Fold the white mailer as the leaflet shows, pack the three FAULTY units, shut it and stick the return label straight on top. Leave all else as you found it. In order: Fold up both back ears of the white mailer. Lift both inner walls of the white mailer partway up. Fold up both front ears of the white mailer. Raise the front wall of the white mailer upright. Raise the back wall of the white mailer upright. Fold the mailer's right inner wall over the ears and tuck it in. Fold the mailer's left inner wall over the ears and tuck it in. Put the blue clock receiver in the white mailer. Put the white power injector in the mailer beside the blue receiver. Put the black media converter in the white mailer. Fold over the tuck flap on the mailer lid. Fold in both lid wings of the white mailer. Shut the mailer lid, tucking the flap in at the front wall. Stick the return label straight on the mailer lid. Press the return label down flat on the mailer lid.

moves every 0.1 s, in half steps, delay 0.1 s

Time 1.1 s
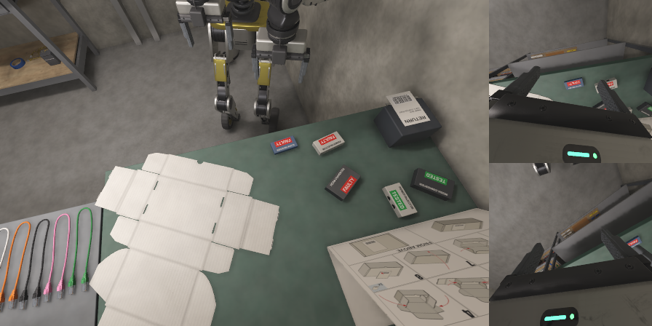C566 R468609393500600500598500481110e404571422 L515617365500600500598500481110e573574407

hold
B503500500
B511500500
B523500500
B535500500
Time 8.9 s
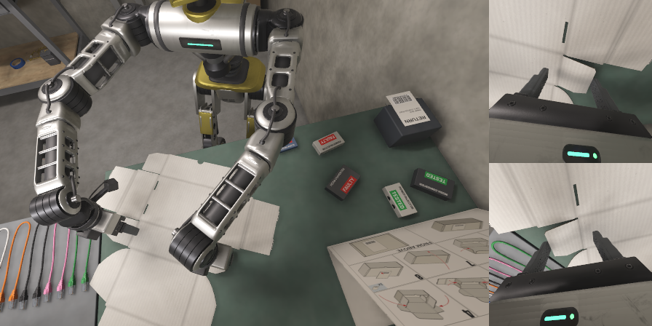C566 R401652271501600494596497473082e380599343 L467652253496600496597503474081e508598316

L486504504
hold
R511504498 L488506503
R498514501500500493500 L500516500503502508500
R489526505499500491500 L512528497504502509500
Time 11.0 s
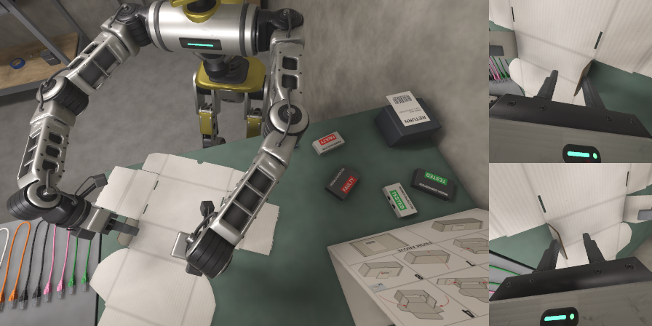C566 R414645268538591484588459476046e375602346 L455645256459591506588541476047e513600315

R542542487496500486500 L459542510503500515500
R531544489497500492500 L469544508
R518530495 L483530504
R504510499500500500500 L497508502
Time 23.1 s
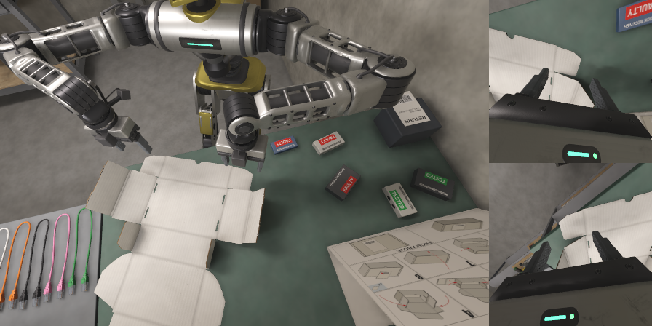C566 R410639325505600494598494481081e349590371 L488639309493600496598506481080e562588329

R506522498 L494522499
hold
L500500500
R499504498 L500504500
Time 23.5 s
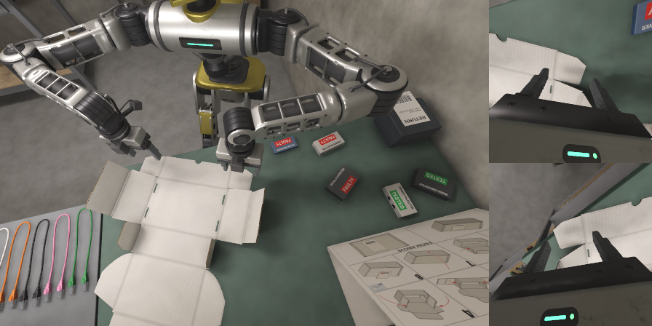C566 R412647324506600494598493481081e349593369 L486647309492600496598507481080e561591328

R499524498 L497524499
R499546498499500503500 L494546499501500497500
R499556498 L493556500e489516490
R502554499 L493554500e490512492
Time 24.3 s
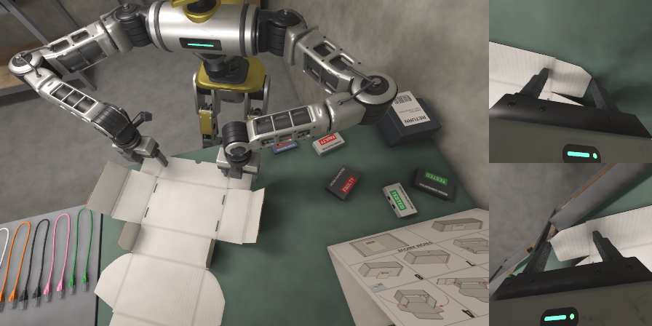C566 R412659324504600494598495481081e350598367 L484659310495600496598505481081e557595326

hold
R511500498 L488500503
R511494498 L487494502
R511484498 L485484503
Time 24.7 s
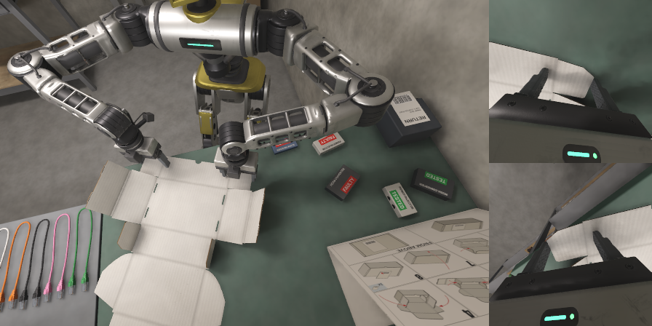C566 R413659323503600494598496480083e352597366 L483659310496600496598503481082e556594325

R513474498 L485474503
R518468498 L483468504
R522468497 L480468506
R524470496 L477470505
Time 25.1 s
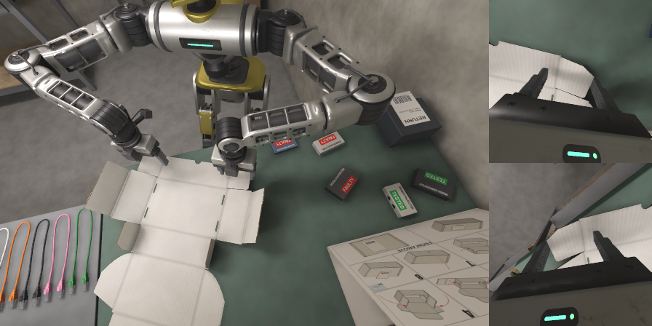C566 R414654323502600494598497480083e352595366 L482654310496600496598503481083e555593325

R519482497499498496506 L480482506
hold
L488500503
hold
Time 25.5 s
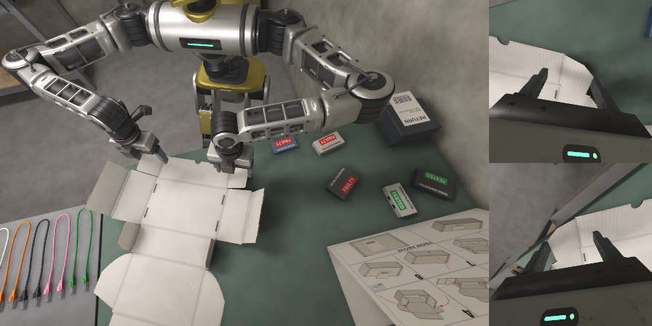C566 R415651323501600494598498481082e353593364 L481651310497600495598502481083e554591324

hold
hold
R496514501499500491500 L503514501501500509500
R483526504498500489500 L513526498502500511500
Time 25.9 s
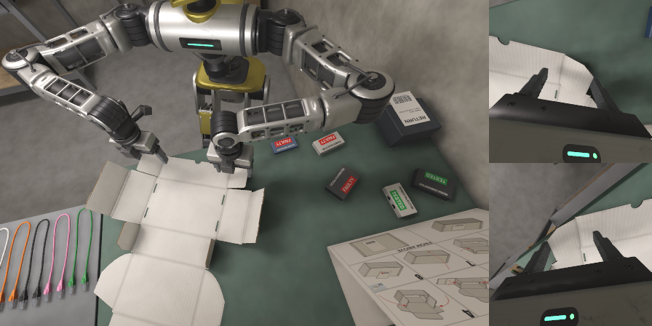C566 R415651323501600494598497481082e353593364 L481651310497600495598503481082e554591324

R481536503498500489500 L515536497503500512500
R489536502498500489500 L508536497502500511500
R500522500498500489500 L500524500502500511500
R509504499498500489500 L491504501502500511500
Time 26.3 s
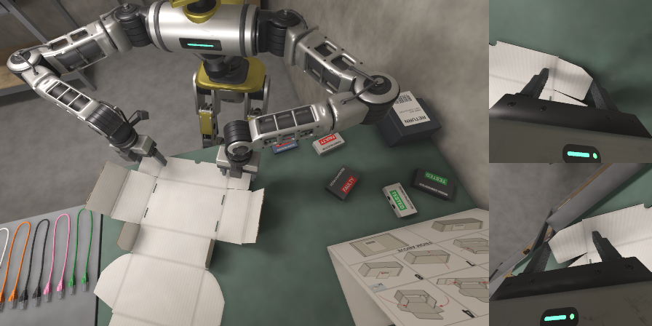C566 R412658324510599493598489481080e349598369 L483658310489599497598510481080e559595326

R509482499497500488500 L489484502503500515500
R506470498496500483500 L491470501502500518500
R511464498496498479500 L489462502504500521500
R511464498496500479497 L489464502505500523497
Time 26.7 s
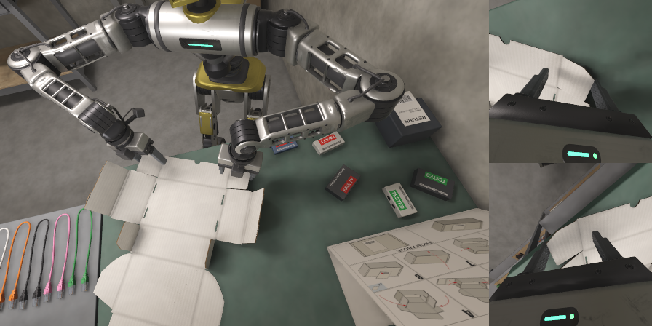C566 R414654323520598491596479481080e347599373 L482654310479598499596521481080e563596329

R512468497497500481497 L489468502503500519497
R517470496496500483492 L485470503503500515491
R528472496498500487500 L471470507503500512500
R542472492498500489485e510488482 L455472508502500511485
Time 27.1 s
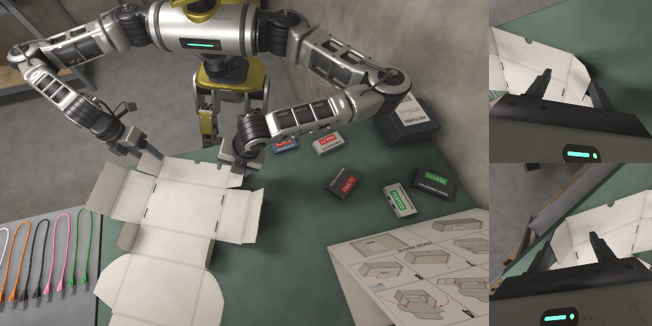C566 R417647323533594488592466482070e345599377 L479647310466594501592534482071e566596332

R554486488498500489500 L446486509502500511500
R557504489497500488491 L443502511502500513490
R556520490497500485500 L446520512504500517500
R551530491496500483494 L449532509505500518494e482522488
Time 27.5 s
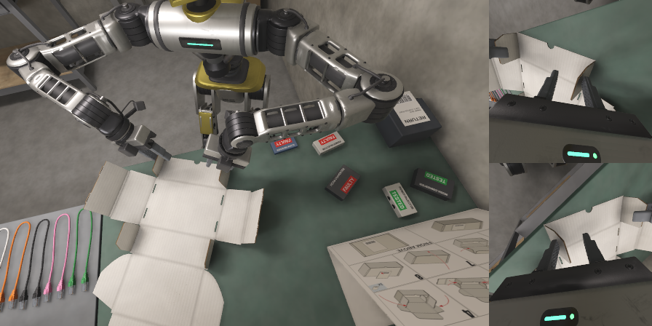C566 R428645320540591487589458483046e348598371 L468645313458591503589542482046e562596328

R542542492497500485500 L458544508503500515500e486520490
R532546494499500491500 L468546506
R517530496 L483530504
R503508498 L496508501
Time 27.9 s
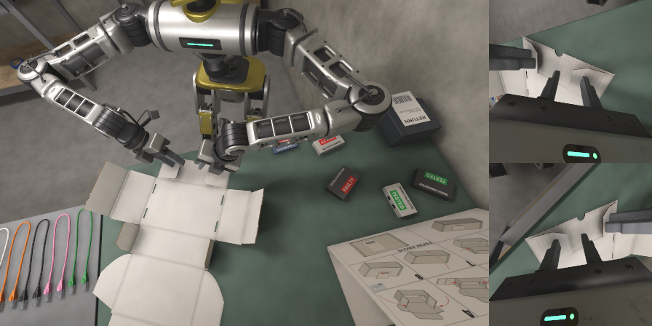C566 R436654319548587486585450483040e350604368 L459654314451587505585549483040e558601325

R489486502502500511500 L511484498498500489500
R479470504504500521500 L521470496496500479500
R473468506504500528500 L527470494494500473500
R470480505505500530497 L532480494495500470497
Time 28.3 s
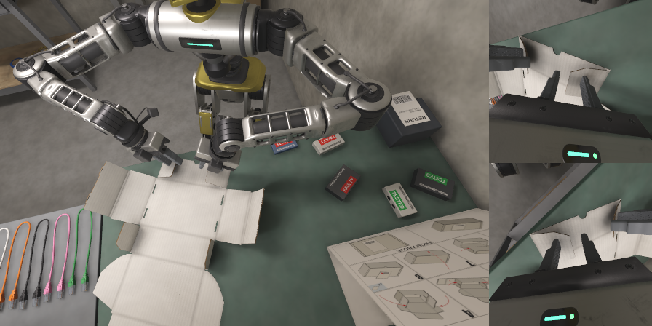C566 R433650320539591487590460482040e351601366 L462650314460591503590540482040e556598324

R466490506505500530500 L535490491495500470500
R459496507507500529491 L539496491493500471493
R456498510507500529500e505470497 L544498490493500471500
R456500510506500527500 L544498490494500473500
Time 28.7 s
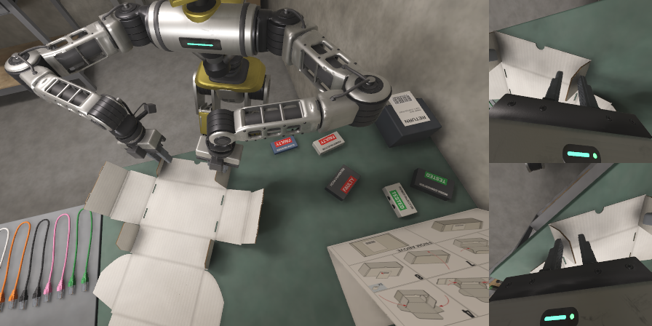C566 R426648321518598492596481481030e354595363 L470648312480598498596519481030e553592323

R472500504502500518500 L528500496498500482500
R488500500
hold
L500500500
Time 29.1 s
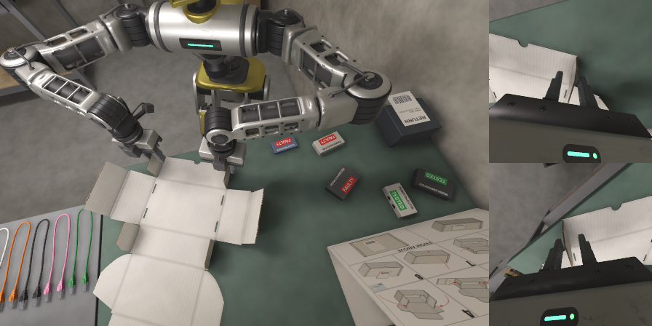C566 R421648322508599493598491481030e355591363 L475648311491600497598508481030e551589323

hold
hold
R498480501503512498500 L501516494480498499500
R494458502507524496503 L502532489458498498500
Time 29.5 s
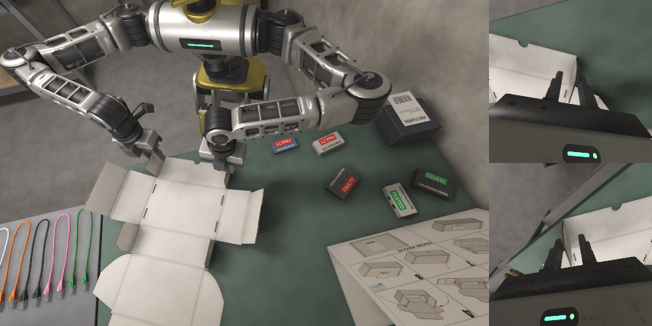C566 R421647322508599493598491480030e355591363 L475648311491599495598508481030e551589323

R488448500506528494500 L502536489451498498500
R488450500506528494500 L502532489452498500500
R490450499506530494500 L500524488452498503500
R491450501507530496504 L500516488451500506495
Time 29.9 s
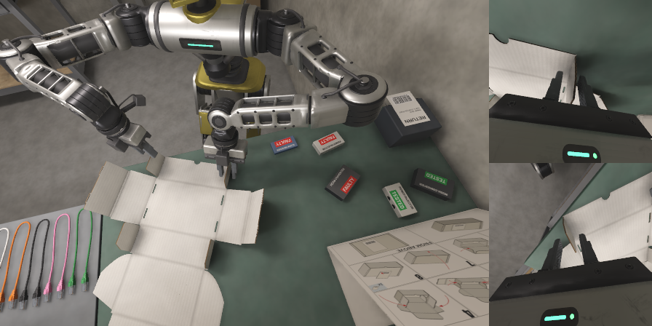C566 R418637322511599496591488460033e353588365 L475655309492592461598501481030e551591323

R491450501507528496500 L498508487451500508500
R491454501504526495503 L498502487453500509474e482518490
R493472500502516496500 L497498492471500507500
R497490499502506499500
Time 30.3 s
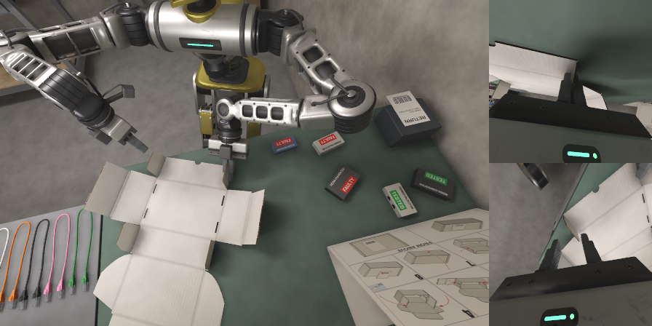C566 R417626322514599497581487442040e353584367 L475656306487573433598500481003e548594321

hold
R502502499500502500500 L499504496502500499500
R505504497499514498500 L499500496517500496500
R511508491501526497500 L500496493533500493500
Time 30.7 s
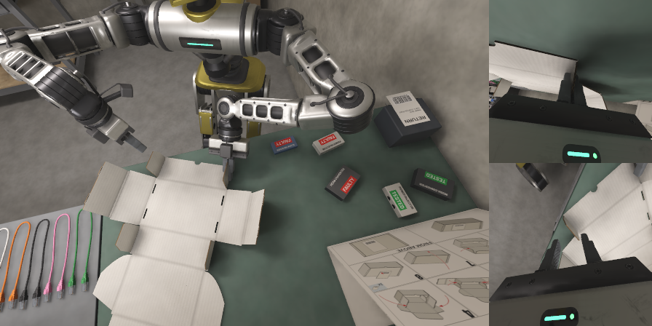C566 R417626322514599497579487440040e353583367 L475657306487574434598500481003e547594320

R514508488501532494500 L499490491541500493500
R515508490501532494500 L498490494542500492500
R513508491499532496500 L498490494542498492500
R515508490499532496500 L498492494542498492500
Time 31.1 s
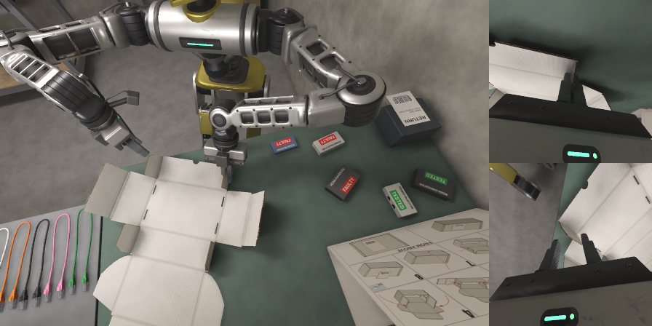C566 R420628320516598494563485423040e353584367 L475655305492590457598500481003e550590322

R515508490499534496500 L497494492545500492500
R514508488501534494500 L497496492545500492500
R514508488501532494500e503492498 L497496492544500490500
R512508490499532496500 L498496494544500490500
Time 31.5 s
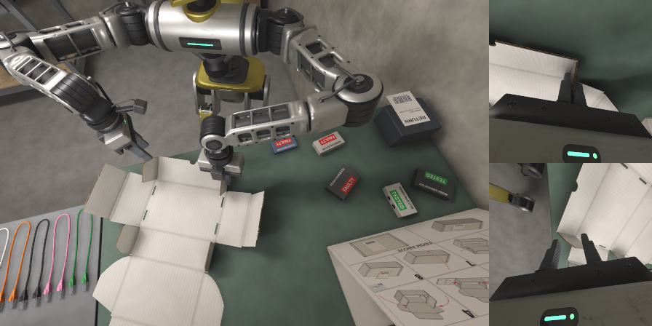C566 R423630318518598490541483410040e354584365 L474653303497599487598500481003e547589321

R513506491499532496500 L498496494544500490500
R514508488499532496500 L499498491544500490500
R514508488501532494500 L498500489542500492500
R512508490501534494500 L499500491542498492500
